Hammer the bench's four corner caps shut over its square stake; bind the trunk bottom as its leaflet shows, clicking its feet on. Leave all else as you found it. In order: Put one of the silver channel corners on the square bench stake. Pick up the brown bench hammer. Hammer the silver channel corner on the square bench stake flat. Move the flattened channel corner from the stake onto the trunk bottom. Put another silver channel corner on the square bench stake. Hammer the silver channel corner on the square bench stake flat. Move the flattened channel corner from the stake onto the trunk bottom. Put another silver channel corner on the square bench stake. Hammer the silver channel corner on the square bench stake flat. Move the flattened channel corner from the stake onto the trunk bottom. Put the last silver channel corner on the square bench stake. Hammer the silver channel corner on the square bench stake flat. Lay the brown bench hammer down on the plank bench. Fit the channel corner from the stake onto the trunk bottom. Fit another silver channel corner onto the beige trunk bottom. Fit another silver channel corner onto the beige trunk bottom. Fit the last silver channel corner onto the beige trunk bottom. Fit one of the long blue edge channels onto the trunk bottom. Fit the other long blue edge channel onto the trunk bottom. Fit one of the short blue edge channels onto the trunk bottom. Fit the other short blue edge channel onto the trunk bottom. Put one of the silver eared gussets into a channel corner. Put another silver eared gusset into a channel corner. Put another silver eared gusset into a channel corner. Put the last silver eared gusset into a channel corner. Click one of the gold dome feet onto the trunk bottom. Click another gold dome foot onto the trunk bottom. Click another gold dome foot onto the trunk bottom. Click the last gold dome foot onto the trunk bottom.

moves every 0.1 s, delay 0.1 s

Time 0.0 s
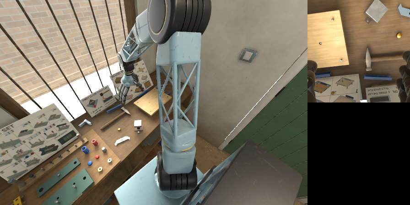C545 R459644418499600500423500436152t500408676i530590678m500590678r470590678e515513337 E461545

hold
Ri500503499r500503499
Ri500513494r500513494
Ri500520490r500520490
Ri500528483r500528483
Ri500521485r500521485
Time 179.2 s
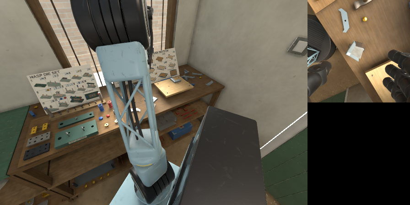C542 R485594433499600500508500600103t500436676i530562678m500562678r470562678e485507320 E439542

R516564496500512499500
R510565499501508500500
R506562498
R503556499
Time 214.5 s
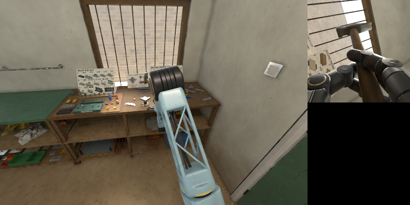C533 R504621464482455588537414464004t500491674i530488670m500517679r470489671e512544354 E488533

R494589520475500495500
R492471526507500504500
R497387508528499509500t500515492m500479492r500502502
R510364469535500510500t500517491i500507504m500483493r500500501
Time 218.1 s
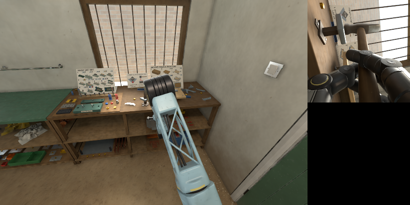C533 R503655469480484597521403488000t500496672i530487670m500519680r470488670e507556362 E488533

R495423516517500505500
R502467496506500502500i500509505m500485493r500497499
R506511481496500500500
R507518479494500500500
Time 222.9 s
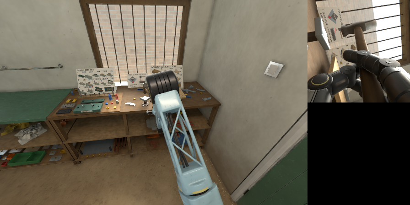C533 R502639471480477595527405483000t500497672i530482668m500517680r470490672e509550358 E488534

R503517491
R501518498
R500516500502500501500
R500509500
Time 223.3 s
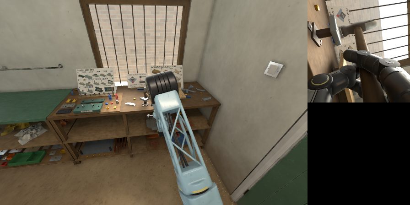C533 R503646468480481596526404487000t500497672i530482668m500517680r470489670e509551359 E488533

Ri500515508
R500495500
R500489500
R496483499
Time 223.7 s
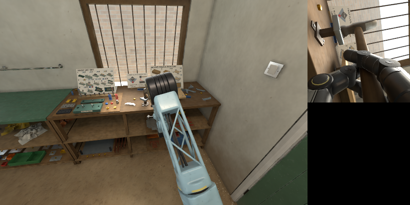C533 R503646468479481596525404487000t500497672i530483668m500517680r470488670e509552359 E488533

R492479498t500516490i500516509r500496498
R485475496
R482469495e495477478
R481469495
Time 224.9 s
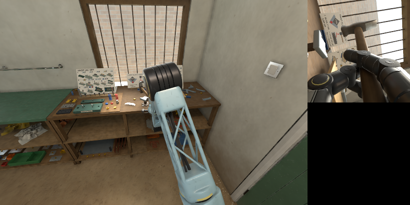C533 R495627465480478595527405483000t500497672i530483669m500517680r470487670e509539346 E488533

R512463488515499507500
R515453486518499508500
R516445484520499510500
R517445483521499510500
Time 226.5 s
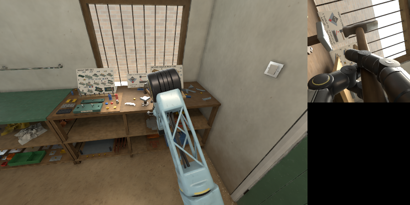C533 R503646469479485597534406492000t500498672i530484671m500518681r470485668e511548356 E488533

R492442527514500505500t500513492i500504500m500478491r500505504e503487492
R495429515516500505500e505476483
R501470493506500503500i500511505m500481493r500502502
R505511480496500500500i500513507m500481492r500496497
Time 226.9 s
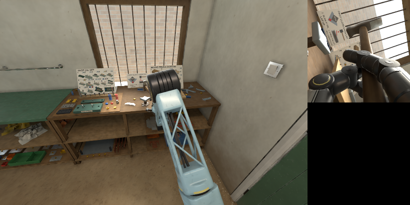C533 R501637475480480596536407488000t500500670i530481667m500518680r470490672e510548357 E488533

R506516479495500499500i500515509r500494496
R505514484497500500500
R502516493
R501517499
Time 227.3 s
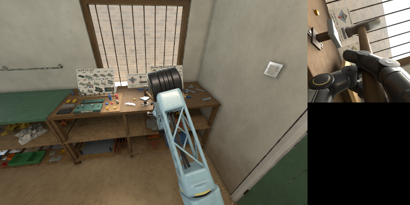C533 R503645468479488597533406495000t500500670i530482668m500518680r470487669e511547356 E488533

R501514500t500513492i500516509r500498499
R500509500
R499502500
R500492500i500517509m500482493r500497498
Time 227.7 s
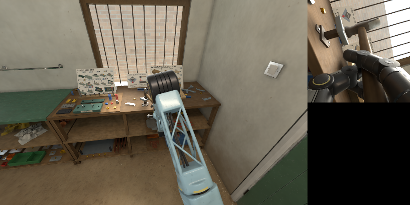C533 R503649468479488597533406495000t500500670i530482668m500518680r470487669e510550359 E488533

R500487500
R497482499
R492479498i500518510
R488473497
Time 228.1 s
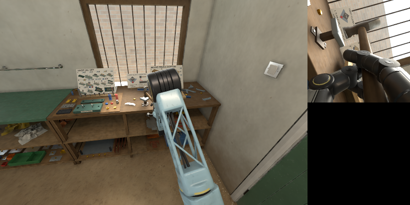C533 R501643468479488597533406495000t500500670i530482668m500518680r470486669e511546355 E488533

R486468496
R487469496
R489476497i500519510r500496498
R494486499
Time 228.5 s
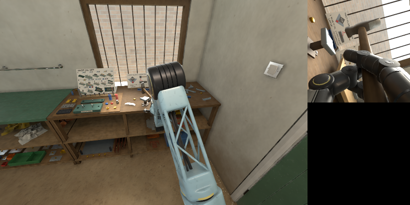C533 R497633466479488597533406495000t500500670i530483669m500518680r470486669e511539348 E488533

hold
hold
Rt500514491i500520510
R499497501502500502500
R495493509499499503500
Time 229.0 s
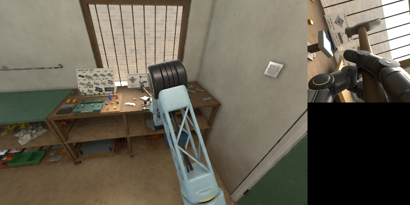C533 R496631466479488597533406495000t500500670i530483669m500519680r470485668e512537345 E488533

R489487517496497505500i500521511
R484480526492496504500
R481475529490496502500
R480471528489496498500
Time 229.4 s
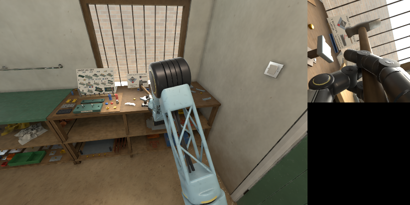C533 R491626474476498597535407506000t500500670i530483670m500519680r470484668e515532340 E488533

R483469524488497495500
R488468519488497493500
R492468513488498492500
R498470507487499491500
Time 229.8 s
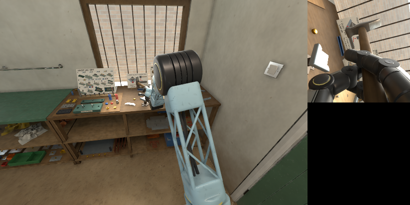C533 R485617483473516595527407523000t500500670i530483670m500519680r470484668e518527334 E488533

R503470502487500491500i500522510m500481492r500498498
R510471497487502491500
R514472493487503491500
R515474486486504491500
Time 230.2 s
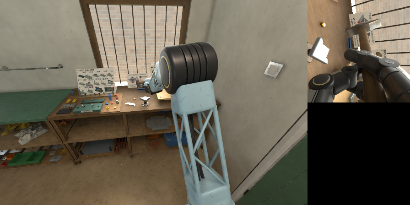C533 R486605484479542588511411545000t500500670i530483670m500519680r470483666e522520323 E488533

R517476481486504491500
R513480474485504491500e502491482
R510482469484505491500
R511484463484507492500
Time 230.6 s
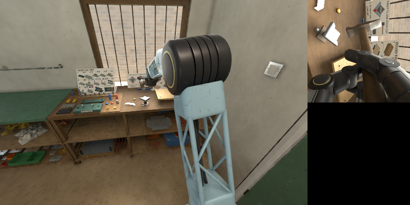C533 R493597476492564576501423564000t500500670i530484670m500519681r470483666e523516315 E488533

R514485459484508492500
R518487456483512493500t500514490i500522511m500480492r500499500
R521489455484516494500
R519493457486517495500
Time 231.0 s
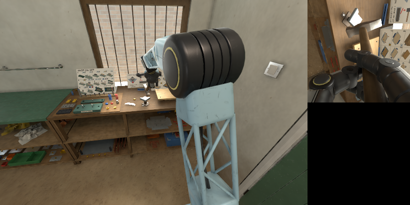C533 R500592458510581558503442581000t500501670i530484670m500519681r470483667e522514308 E488533

R517494461489516495500
R514497470491513496500
R510499479494508497500
R505500489497504498500
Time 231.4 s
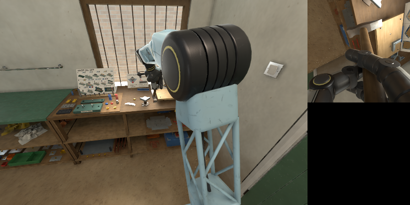C533 R507591443526588541516455588000t500501670i530485671m500520681r470483667e522513306 E488533

hold
hold
hold
R500498500501500500500
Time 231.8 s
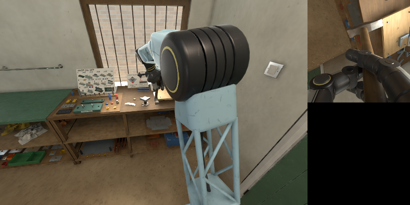C533 R508591442528588538517457589000t500501670i530485671m500520681r470483667e521514306 E488533

hold
R500499500501500499500 B502500499
B507500495
B515500490
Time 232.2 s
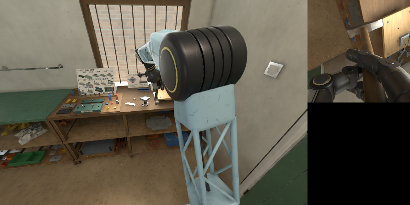C533 R508591442529588537516457589000t500501670i530485671m500520681r470483667e521514307 E488533

B524500485
R500498500 B533499480
R500498500 B540499474
R502498501 B547499471
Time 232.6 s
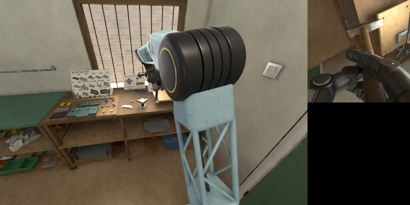C533 R508591442529588537516457589000t500501670i530485671m500520681r470483667e521514307 E488533

B554498467
B560498462
B565498460
Ri500520509m500478491 B569498459
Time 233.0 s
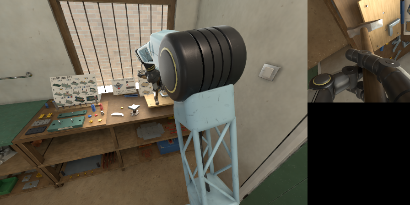C533 R508591442529588537516457589000t500501670i530485671m500520681r470483667e521514310 E488533

B572497455
B574497453
R502498500 B575497453
B575497454
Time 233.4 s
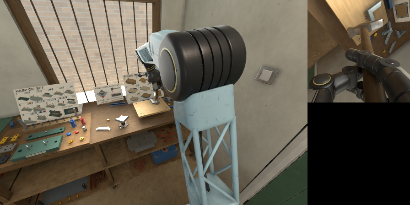C533 R508591442529588537516457589000t500501670i530485671m500520681r470483667e521514311 E488533

B574497454
B572497455
B569497457
B566497460
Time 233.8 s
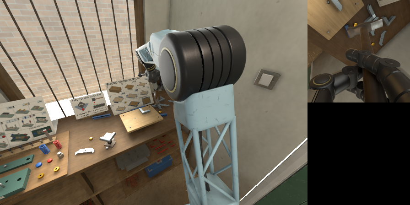C533 R508591442529588537516457589000t500501670i530485671m500520681r470483667e521514306 E488533

B561498463
B555498467
Ri500519509r500500501 B548498470
R500497498 B542498474
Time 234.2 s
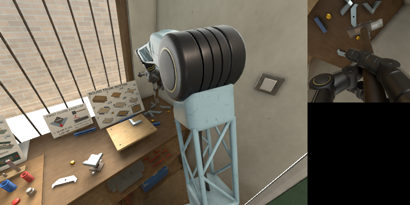C533 R508591442529588537516457589000t500501670i530485671m500520681r470483667e521514309 E488533

B534499480
Rr500498499 B526499486
R498497498 B517499490
B509499495
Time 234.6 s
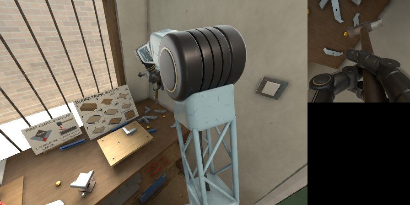C533 R508591442529588537516457589000t500501670i530485671m500520681r470484668e521514306 E488534

hold
hold
hold
hold
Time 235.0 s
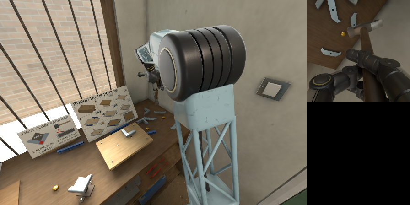C533 R508591442529588537516457589000t500501670i530485671m500520681r470484668e521514306 E488533

hold
R503506493498500500500 B500500500
R505515486495500500500
R507522481492500499500
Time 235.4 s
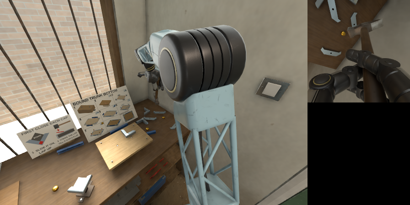C533 R509593440529589534516460590000t500501670i530486672m500521681r470484668e521514307 E488533

R507523479491500499500
R508524479491500499500
R508524479491500499500
R509524479490500499500
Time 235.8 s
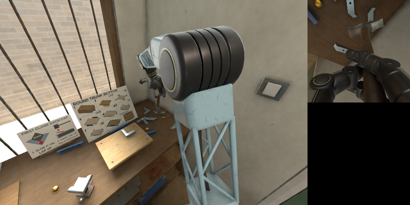C533 R511602432531592524515471594000t500501669i530486672m500521681r470484668e521514307 E488533

R508524480490500499500
R508525480490500499500
R507523480491500499500
R507521481491500499500
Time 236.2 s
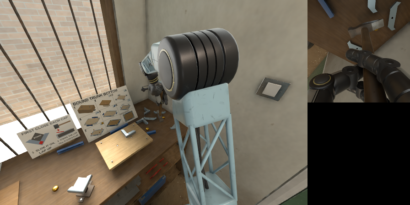C533 R515615423533594508514486598000t500502669i530486672m500522681r470483668e520515311 E488533

R506518484493500499500
R504516490495501500500
R501513496
R500512500500500500500t500512492i500516507m500475490r500499498
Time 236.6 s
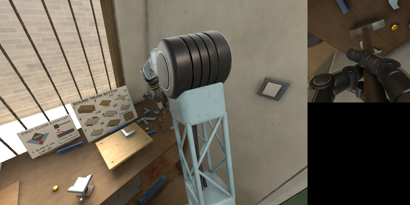C533 R517622417534594500514495599000t500502669i530487672m500522681r470483668e519516313 E488533

R500512500499500500500t500509494i500512505m500481493
R500507500t500503498i500504502m500493498r500500501
R499503500500500500500t500499500i500501500m500499500r500501501
Ri500502501m500500499r500501501
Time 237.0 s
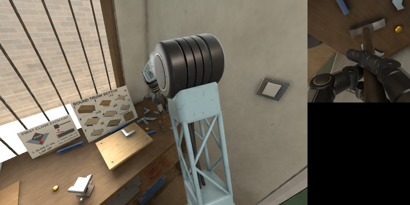C533 R518626418534594498515497599000t500502669i530486672m500523681r470483666e518517315 E488533

Rt500499500m500501500r500501501
Rt500499500i500504502r500502501
Rt500497500i500507503m500502500r500504501
Rt500489502i500513503m500503498r500516504
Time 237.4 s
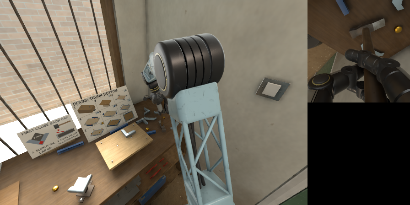C533 R517627418534594499515496599003t500500670i530485671m500526682r470485668e518517315 E488533

Rt500482504i500533507m500503497r500526506
Rt500480505i500543507m500504496r500535507
Rt500481504i500543507m500505496r500538505
Rt500483503i500551507m500505496r500533503
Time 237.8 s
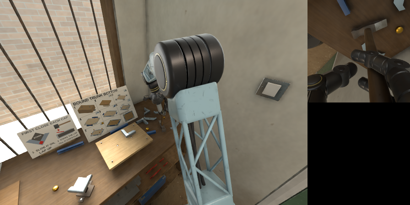C533 R517627417534594497515497599038t500480674i530502670m500541680r470522676e518518315 E488533

Rt500484502i500557505m500502496r500530500
Rt500485501i500554504m500500496r500524498
Rt500489500i500555504m500498497r500517498
Ri500557502m500491497r500507499
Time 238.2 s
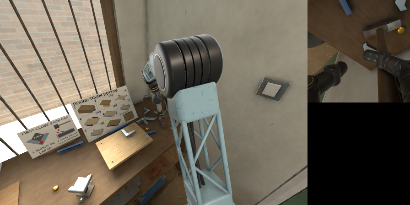C533 R517626417534594496515499599068t500464676i530517671m500556677r470554676e518518316 E488533

Ri500555502m500485498r500499501
R500504503i500554502m500480499r500493502
R500503505i500554501m500477499r500490502
R499502506i500555501m500474499r500488502
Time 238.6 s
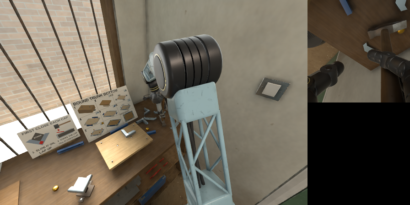C533 R517626417534594495515500599078t500460676i530524674m500561676r470556676e518518316 E488533

R498501506i500555500m500470498r500489502
R497500506i500556499m500466498r500487502
R497500506i500555498m500462497r500487501
R497499505i500554497m500458496r500488500
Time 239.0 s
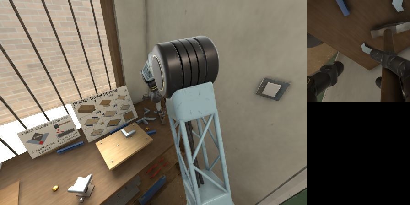C533 R516626419535594496515499599080t500460676i530530678m500563677r470544678e517519317 E488533

R497499504t500501500i500526502m500483501r500498500
Rt500498500i500522500m500472499r500500499
Ri500524500m500467498
R500499500i500527500m500463497r500499500
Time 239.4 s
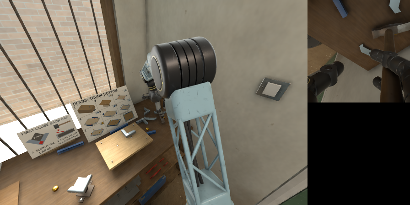C533 R515626420535594497515498599081t500459676i530528677m500563678r470541678e516519318 E488533

Rt500498500i500531501m500459496
Ri500533501m500455495
Ri500536500m500451493
Ri500539500m500448491
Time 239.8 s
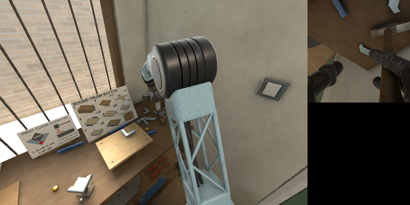C533 R515626420535594497515497599080t500458676i530527677m500561678r470541678e516519317 E488533

Ri500542500m500445490
Ri500545500m500443488
Ri500549499m500441486
Ri500552498m500441484
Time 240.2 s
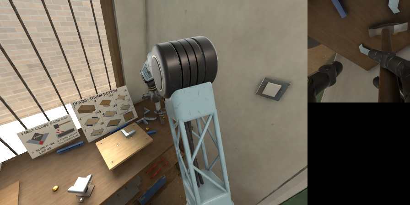C533 R515626420535594498515497599076t500457676i530526676m500557679r470541678e516519317 E488533

Ri500554497
Ri500557497r500499500
R500498499500500500500i500558498
R500496496498500500500i500558498
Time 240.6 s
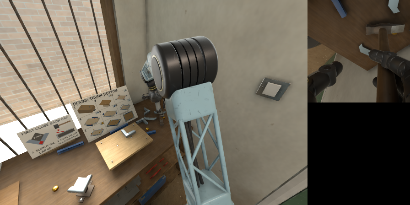C533 R515625420535594498515497599072t500457676i530528675m500553680r470541678e516519317 E488533

R500493492495500500500i500558498
R500492488492500500500i500560498
R500494486490500500500
R501497486490500500500i500560497
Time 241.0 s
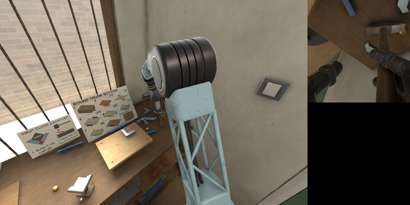C533 R515623415535593487514508599073t500457676i530528676m500553680r470540678e516519319 E488533

R500499487491501500500
R500502491494501500500
R500504495497500500500
R500502498499500500500
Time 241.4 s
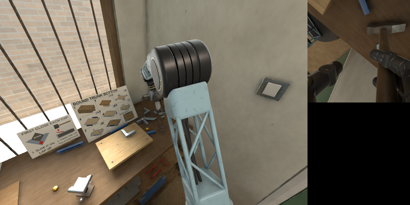C533 R515624411535591478515518597073t500457676i530528676m500553680r470540678e516521321 E488533

hold
hold
hold
hold
hold
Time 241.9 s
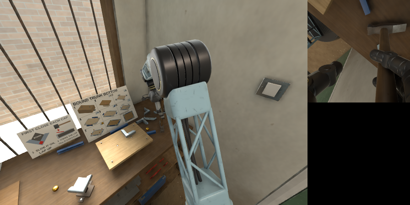C533 R515624411535591478515518597073t500457676i530528676m500553680r470540678e516521321 E488533

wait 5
R500504500
R500506500t500497500i500563496m500448485r500504500
R500509499t500495500i500565495m500450486r500507500
R500512499t500497500i500563496m500448485r500505500
R500514499t500495500i500566494m500451486r500506499
R501516499t500498500i500565494m500450485r500503499
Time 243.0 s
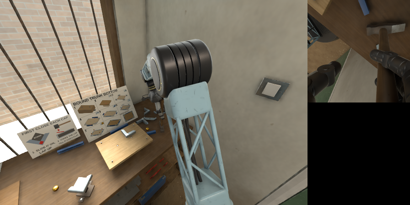C533 R515625412535592480515516598076t500454676i530528676m500553680r470546678e516520321 E488533

R501517499t500495500i500568493m500453487r500506500
R500518499t500498500i500566494m500452486r500502500
R500518499t500495500i500569493m500455488r500504500
Rt500499500i500567494m500454487r500500501
